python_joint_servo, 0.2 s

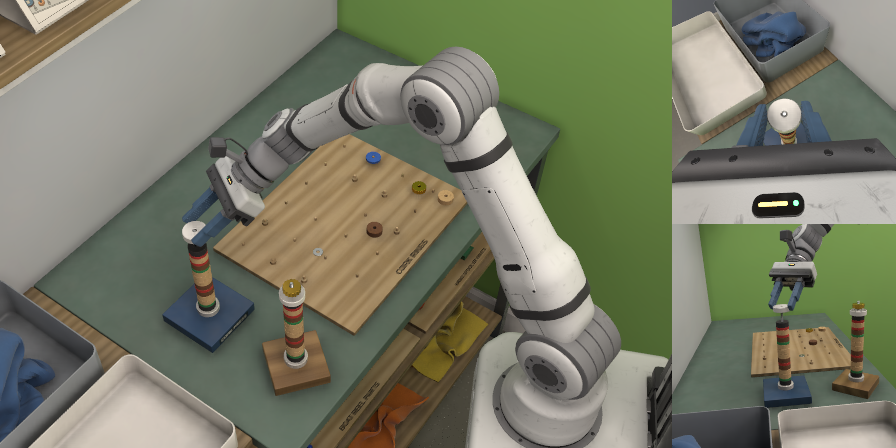R joints 29 32 105 75 46 58, 656 -159 1050, 63 44 -64, 57 -82 1, 41. Torso joints 546. Base. Camera 242 740 2175, 13 -64 -76, -98 -20 0
arm.servo_j([0.513, 0.551, 1.838, 1.302, 0.799, 1.019])
arm.gripper.move(0.041)
torso.move(0.546)
base.move(0.000, 0.000, 0.000)

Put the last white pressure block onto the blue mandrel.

arm.servo_j([0.513, 0.570, 1.843, 1.324, 0.793, 0.988])
arm.gripper.move(0.001)
